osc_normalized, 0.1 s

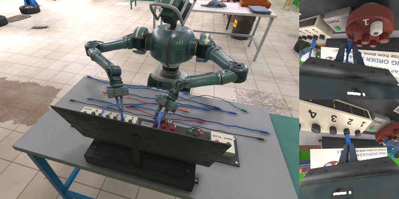R 556 -161 136, 55 34 -76, -52 86 1, 5. L 550 35 120, 62 -36 -70, 50 87 -1, 24. Base. Camera 1157 161 779, -73 -20 -65, -27 96 1

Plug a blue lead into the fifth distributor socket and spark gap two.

[0.000, 0.000, 0.000, 0.000, 0.000, 0.000, 1.00, 0.000, 0.000, 0.000, 0.000, 0.000, 0.000, 0.57, 0.000, 0.000, 0.000]
